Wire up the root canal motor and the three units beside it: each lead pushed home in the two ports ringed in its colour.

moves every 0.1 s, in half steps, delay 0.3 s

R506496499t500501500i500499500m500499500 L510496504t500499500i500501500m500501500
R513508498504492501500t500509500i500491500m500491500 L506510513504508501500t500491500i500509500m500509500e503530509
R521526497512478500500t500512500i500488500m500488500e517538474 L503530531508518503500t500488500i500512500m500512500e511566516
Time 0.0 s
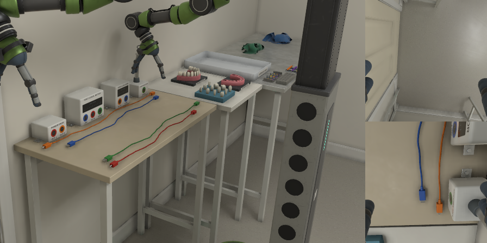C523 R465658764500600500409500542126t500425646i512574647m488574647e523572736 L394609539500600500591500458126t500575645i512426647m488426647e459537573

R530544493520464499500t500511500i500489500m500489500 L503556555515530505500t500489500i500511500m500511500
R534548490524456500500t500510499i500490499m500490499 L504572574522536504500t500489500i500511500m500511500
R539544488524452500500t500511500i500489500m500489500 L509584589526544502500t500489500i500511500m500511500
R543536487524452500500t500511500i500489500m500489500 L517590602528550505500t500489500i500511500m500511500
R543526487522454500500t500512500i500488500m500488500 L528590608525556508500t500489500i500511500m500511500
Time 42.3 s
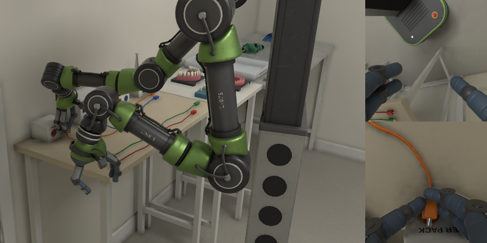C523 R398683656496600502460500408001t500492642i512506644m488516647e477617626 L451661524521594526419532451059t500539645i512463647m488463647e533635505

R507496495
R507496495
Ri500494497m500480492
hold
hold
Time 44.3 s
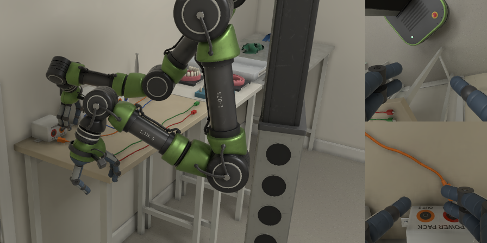C523 R406675650495600501468500405040t500471645i512527647m488529647e489625622 L451661524521594526419532451059t500539645i512463647m488463647e533635505

R566494448500422502500
R559498449500420502500
R555502449500420502500
R554504448500420500500
R555504449500420500500
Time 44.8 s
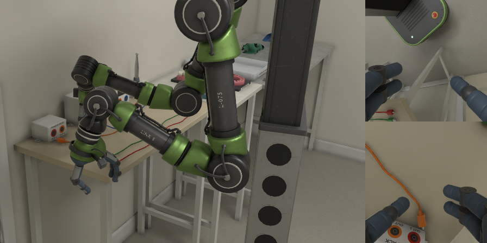C523 R421671639494600499518500402041t500471645i512529647m488529647e512634618 L451661524521594526419532451059t500539645i512463647m488463647e533635506

R556506447500420502500
R558508443500420502500
R561518439500422502500
R565530438500426502500
R561544441498444502500
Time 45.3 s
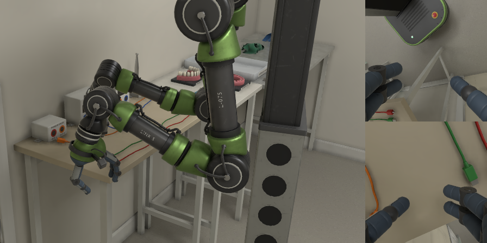C523 R431673628495600496567500426041t500471645i512529647m488529647e530637617 L451661524521594526419532451059t500539645i512463647m488463647e533635506

R553550452498466500500
R536540470498484500500
hold
hold
hold
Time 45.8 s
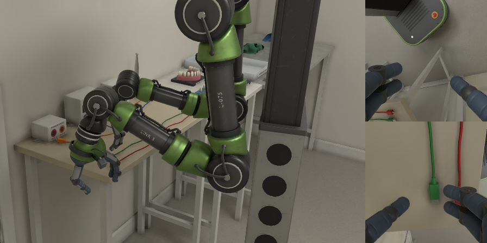C523 R442680617496600494589500454041t500471645i512529647m488529647e545637618 L451661524521594526419532451059t500539645i512463647m488463647e533635506

hold
hold
R502514500500504500500t500504501i500495500m500494500
R504530501
R504540501500504500500t500505500i500495500m500494500
R504536499t500506500i500495500m500494500
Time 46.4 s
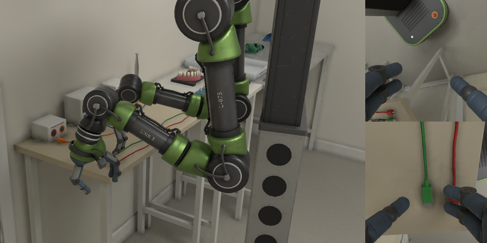C523 R443682617496600494589500455040t500471645i512528647m488528647e546637618 L451661524521594526419532451059t500539645i512463647m488463647e533635506

R502524498500502500500t500506500i500495500m500494500
R502512500t500505500i500495500m500494500
R502504500t500506500i500495500m500494500
Rt500506500i500495500m500494500
Rt500506500i500495500m500494500
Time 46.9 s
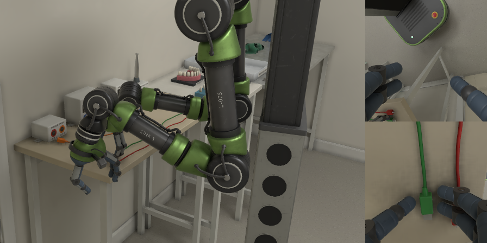C523 R443688617497600494588500453023t500480646i512521647m488519647e547636618 L451661524521594526419532451059t500539645i512463647m488463647e533635506

Rt500506500i500495500m500494500
Rt500500499i500495500m500499499
Ri500495500
Rt500502499i500499500m500497499
Rt500511496i500496498m500491497
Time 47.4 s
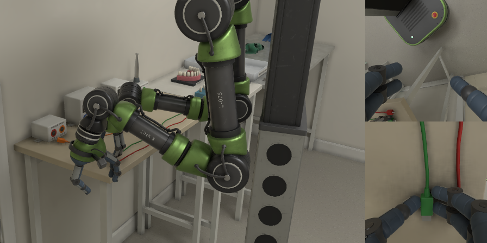C523 R443688617497600494588500453012t500485646i512514647m488514648e547636618 L451661524521594526419532451059t500539645i512463647m488463647e533635506

Rt500519493i500491496m500485495
Rt500523489i500485493m500481492
hold
hold
R505476505t500520490
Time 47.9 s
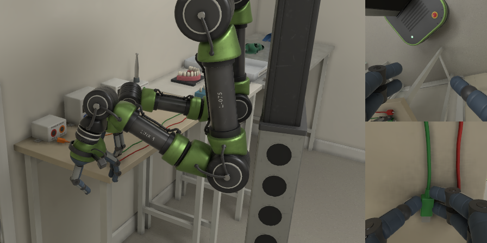C523 R443688617497600494588500453008t500488645i512512646m488514647e547636618 L451661524521594526419532451059t500539645i512463647m488463647e533635506

R508448514500504500500
R519416534500516500500
R529398556498532498500
R535392579498550498500
R534398597497562495500
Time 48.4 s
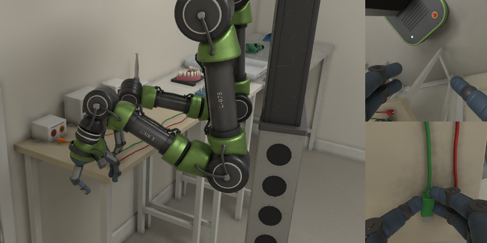C523 R444682619496600494587500451007t500488645i512512646m488514647e547636618 L451661524521594526419532451059t500539645i512463647m488463647e533635506

R519420613497570495500
R501444622497576495500
R484470627495578495500
R472488627495578495500
R466498628494578497500
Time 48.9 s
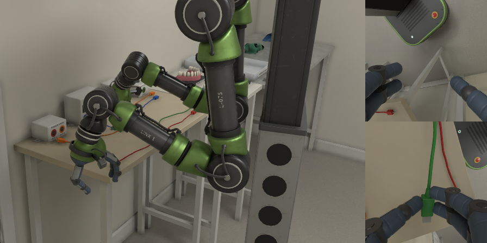C523 R449664637496600493561497421007t500488645i512512646m488514647e542637616 L451661524521594526419532451059t500539645i512463647m488463647e533635506

R464502628496578497500
R463502632496578499500
R464504638496576499500
R467518643496572501500
R471538643498566500500
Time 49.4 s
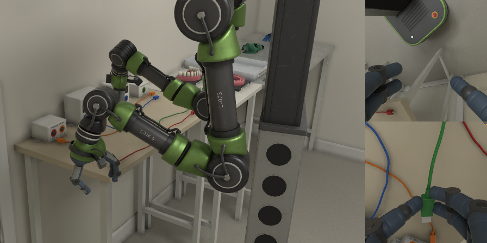C523 R442663663493599491511492401007t500488645i512512646m488514647e523637621 L451661524521594526419532451059t500539645i512463647m488463647e533635506

R483566633498548500500
R492586620500530500500
R489588600
R480576584502506502500
R465550563
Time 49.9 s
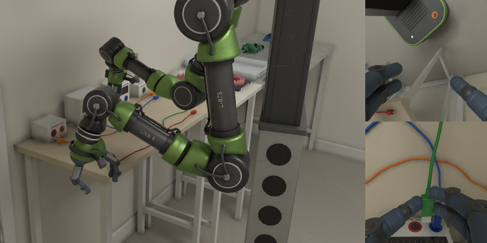C523 R437672690490599491471489405007t500488645i512512646m488514647e509632633 L451661524521594526419532451059t500539645i512463647m488463647e533635506

R460528544
R467510525
hold
hold
R500498498
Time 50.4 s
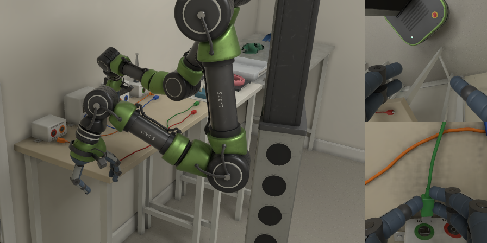C523 R431682703489599492468489406007t500488645i512512646m488514647e501628641 L451661524521594526419532451059t500539645i512463647m488463647e533635505

hold
hold
hold
R496498501498500498500
R489498504498502498500
R487498506
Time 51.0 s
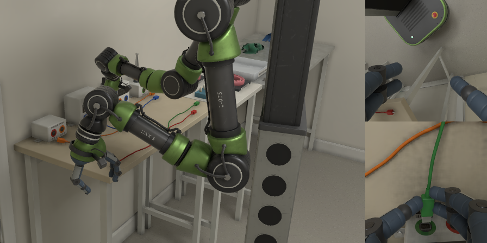C523 R430683704489599492468489406007t500488645i512512646m488514647e501628641 L451661524521594526419532451059t500539645i512463647m488463647e533635505

R487498506
R487498506
R487498506
R491498505
hold
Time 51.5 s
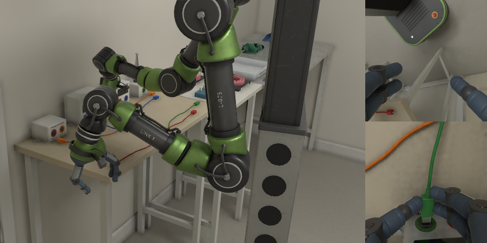C523 R428683705490599491467489406007t500488645i512512646m488514647e498626643 L451661524521594526419532451059t500539645i512463647m488463647e533635505

hold
hold
R489498506
R480498511
R478498512
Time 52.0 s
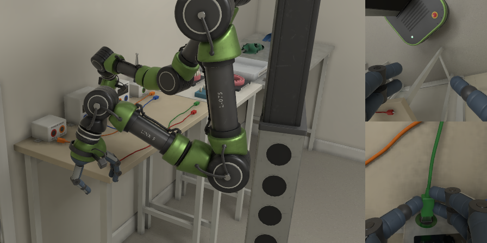C523 R426683705490599491467489406007t500489644i512512646m488514647e497625644 L451661524521594526419532451059t500539645i512463647m488463647e533635505

R476496512500500502500
hold
hold
R493498503
R500498500
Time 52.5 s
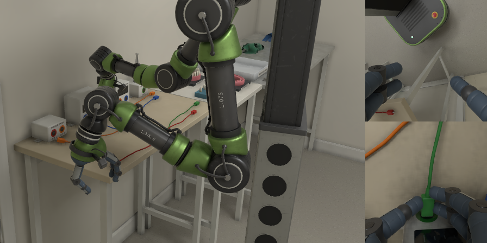C523 R424683706491599491467488406007t500489644i512512646m488514647e494623646 L451661524521594526419532451059t500539645i512463647m488463647e533635505

R502498498
R505498497
R505498497
hold
hold
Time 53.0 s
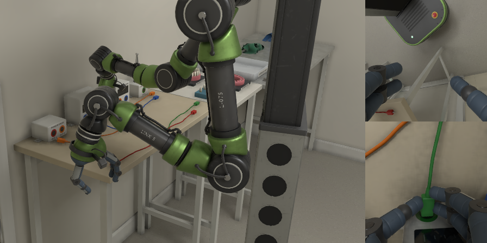C523 R425683706490599491467488406007t500489644i512512646m488514647e495624645 L451661524521594526419532451059t500539645i512463647m488463647e533635506

hold
hold
R503498496
R505498495
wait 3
Rt500516492i500488495m500483493
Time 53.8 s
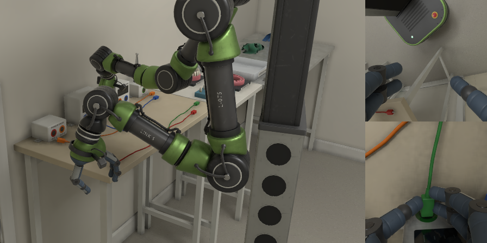C523 R425683706490599491467488406007t500489644i512512646m488514647e496624645 L451661524521594526419532451059t500539645i512463647m488463647e533635505

R503498496t500503497i500500498m500496496
Rt500487501i500512501m500510499
Rt500482501i500517501m500515499
Rt500481501i500516501m500516500
R505492497t500490500i500509500m500509500
R515470484t500497500i500503500m500503500
R530446467
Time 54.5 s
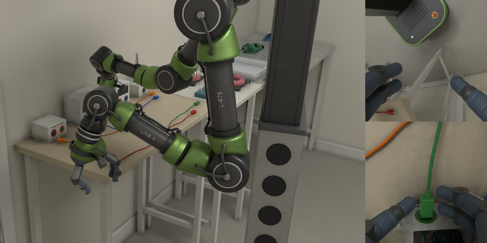C523 R425683706490599491467488406037t500472645i512526647m488526646e496624645 L451661524521594526419532451059t500539645i512463647m488463647e533635505

R552438432500498500500
R570444398500492500500
R575460371502476498500
R569472356502458498500
R552484349504442499500
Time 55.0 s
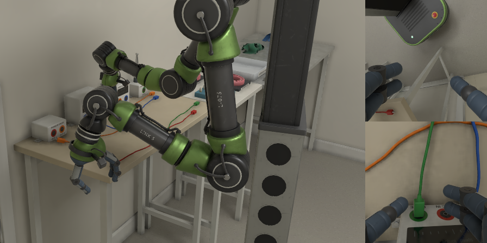C523 R431674698490599491469488406043t500469645i512529647m488530646e503629638 L451661524521594526419532451059t500539645i512463647m488463647e533635505

R538494348504430499500
R525500352506424499500
R520502357506422501500
R517504363506422501500
R517504365504422503500
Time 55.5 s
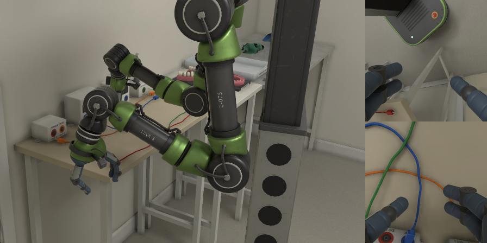C523 R441671669494599492505492400043t500469645i512529647m488530646e522636622 L451661524521594526419532451059t500539645i512463647m488463647e533635505

R517504365504420503500
R516504361504420503500
R517506353503422505500
R518510347503426505500
R521522351501438504500
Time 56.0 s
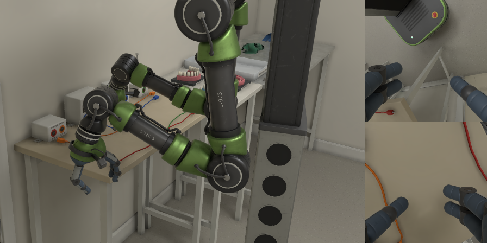C523 R444672641497600494557496418043t500469645i512529647m488530646e538637616 L451661524521594526419532451059t500539645i512463647m488463647e533635506

R523534364501452504500
R521544388499470504500
R519548414
R513536445
R509520473498500500500
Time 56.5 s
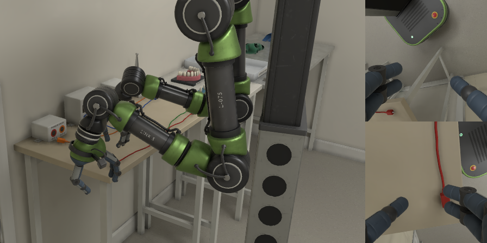C523 R448677613497600495585500447043t500469645i512529647m488530646e549636619 L451661524521594526419532451059t500539645i512463647m488463647e533635506

hold
hold
hold
hold
hold
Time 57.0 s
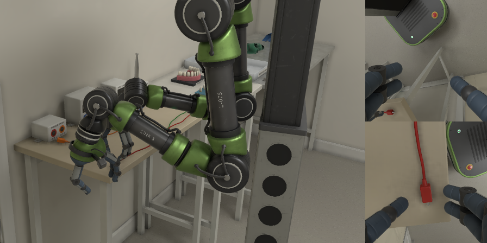C523 R450681606497600494586500449043t500469645i512529647m488530646e550636621 L451661524521594526419532451059t500539645i512463647m488463647e533635506

R500500500
R498500502
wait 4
R504514501500494500500t500504500i500495500m500496500
R506530501500490502500
R508540501500490502500t500504500i500495500m500496500
R506538501t500504500i500495500m500496500
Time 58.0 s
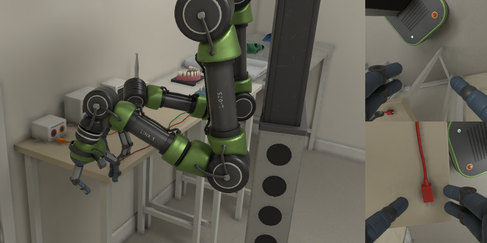C523 R449681607497600494586500449043t500469645i512529647m488530646e549636620 L451661524521594526419532451059t500539645i512463647m488463647e533635506

R504526501500496500500t500504500i500495500m500496500
Rt500504500i500495500m500496500
Rt500504500i500495500m500496500
Rt500504500i500495500m500496500
Rt500504500i500495500m500496500
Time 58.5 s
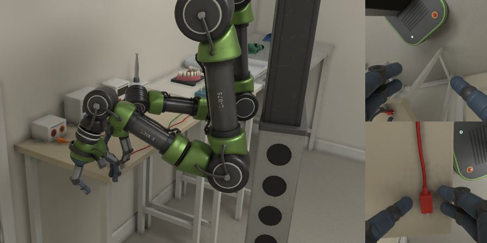C523 R450688607497600494588500453029t500476645i512521647m488523646e551636621 L451661524521594526419532451059t500539645i512463647m488463647e533635506

Rt500504500i500495500m500496500
Rt500504500i500495500m500496500
Rt500504500i500495500m500496500
Rt500504500i500495500m500496500
Rt500499500i500499500m500496500
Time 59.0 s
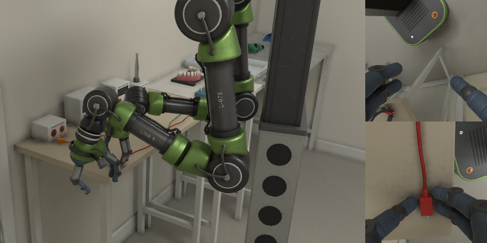C523 R450688607497600494589500454017t500482645i512514647m488518646e551636621 L451661524521594526419532451059t500539645i512463647m488463647e533635506

Ri500500499m500496500
Rt500504498i500496498m500498499
Rt500514495i500490496m500493497
Rt500521491i500485494m500488495
Rt500520490i500484493m500485493
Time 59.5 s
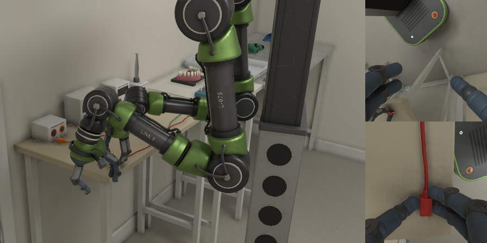C523 R450688607497600494589500454012t500483645i512511646m488513647e551636621 L451661524521594526419532451059t500539645i512463647m488463647e533635506

Rt500519491
hold
hold
R502474500500504500500
R500448502500510500500
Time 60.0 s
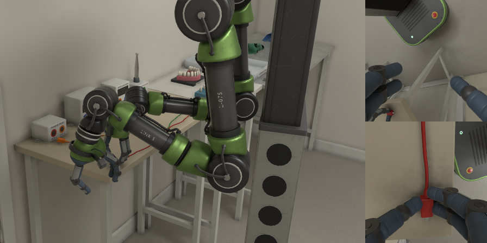C523 R450688607497600494589500453007t500487644i512510646m488514646e551636621 L451661524521594526419532451059t500539645i512463647m488463647e533635506

R483430513500528500500
R467432525500548500500
R447452538500566500500
R435474546500574500500
R431490549502576498500
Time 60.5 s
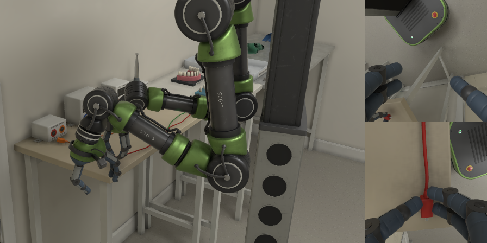C523 R449681608496600494584500446007t500487644i512510646m488514646e548636620 L451661524521594526419532451059t500539645i512463647m488463647e533635506

R433498549502578498500
R435500548502578498500
R435502548502578500500
R435502548500578500500
R435502548500576500500
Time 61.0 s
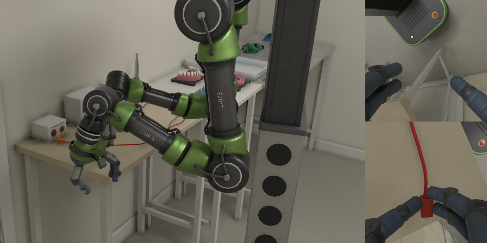C523 R436677617495600497548499412007t500487644i512510646m488514646e529637616 L451661524521594526419532451059t500539645i512463647m488463647e533635506

R430504551500576498500
R426504554500576498500
R414506562502572498500
R407510567502566498500
R406518565500546500500
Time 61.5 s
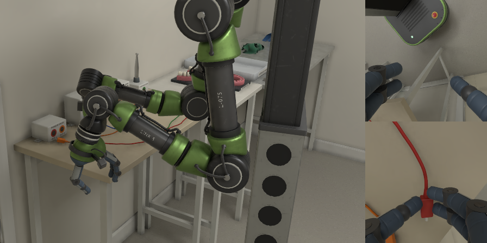C523 R422678627494600499496499400007t500487644i512510646m488514646e508633615 L451661524521594526419532451059t500539645i512463647m488463647e533635505

R411524558
R425520548
R439512534
R462502522
hold
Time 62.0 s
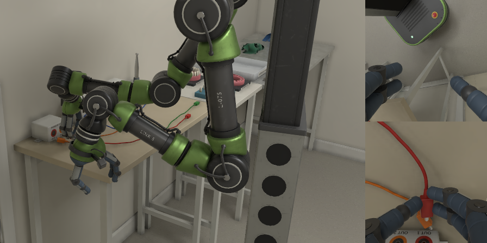C523 R404681639496600501462500408007t500487644i512510646m488514646e484623619 L451661524521594526419532451059t500539645i512463647m488463647e533635505

hold
hold
hold
R504500499
R522500490502500500500
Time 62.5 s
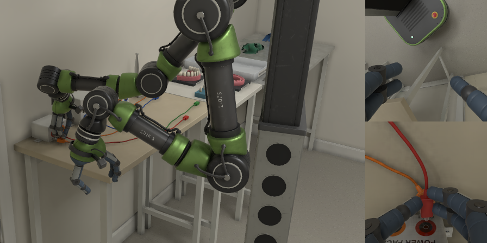C523 R397682643495600501462499408007t500487644i512510646m488514646e479619620 L451661524521594526419532451059t500539645i512463647m488463647e533635505

R540502480
R553508473504500503500
R558518471
R544526477
R529530487
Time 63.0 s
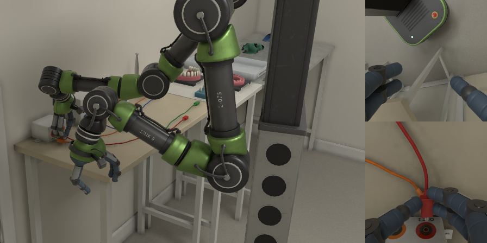C523 R401683641495600502462500408007t500487644i512510646m488514646e484623619 L451661524521594526419532451059t500539645i512463647m488463647e533635505

R513524494
hold
hold
hold
hold
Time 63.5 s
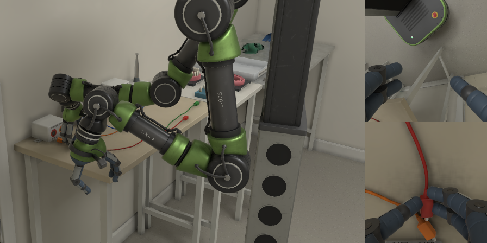C523 R407688637494600503462501408007t500487644i512510646m488514646e490626618 L451661524521594526419532451059t500539645i512463647m488463647e533635505

Rt500517492m500485494
Rt500511495i500491496m500490496
Rt500500499i500503499m500500499
Rt500492501i500511500m500507500
Rt500490502i500511501m500507500
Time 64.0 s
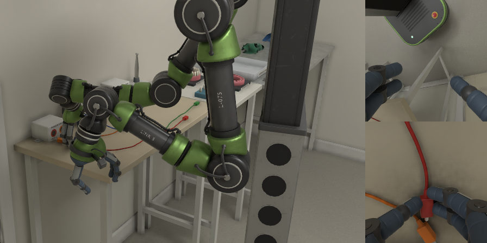C523 R407688637494600503462500408007t500487644i512510646m488514646e490626618 L451661524521594526419532451059t500539645i512463647m488463647e533635505

Rt500491502i500510501m500507500
Rt500496501i500504500m500503500
Ri500501500
Rt500501500
hold
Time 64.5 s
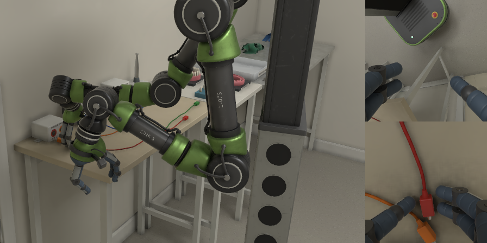C523 R407688637494600503462500408026t500478645i512521646m488522646e490626618 L451661524521594526419532451059t500539645i512463647m488463647e533635505

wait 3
R502488500
R502480498500500502500
R500472498
R502468498
R502468498
R502468500
R502478500
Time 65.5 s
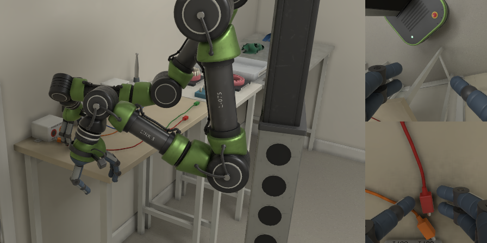C523 R407685637493600503462500408026t500478645i512521646m488522646e491626618 L451661524521594526419532451059t500539645i512463647m488463647e533635505

hold
hold
hold
R500518502500494500500
R498536502500488500500
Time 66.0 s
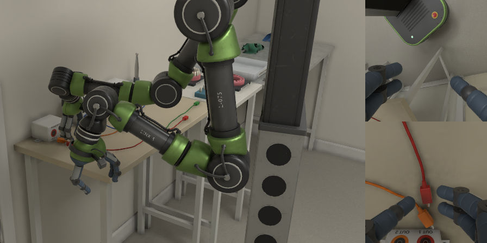C523 R407681637493600503462500408026t500478645i512521646m488522646e491626618 L451661524521594526419532451059t500539645i512463647m488463647e533635505

R500544502500488500500
R500538502
R502524500500496500500
R502512500
hold
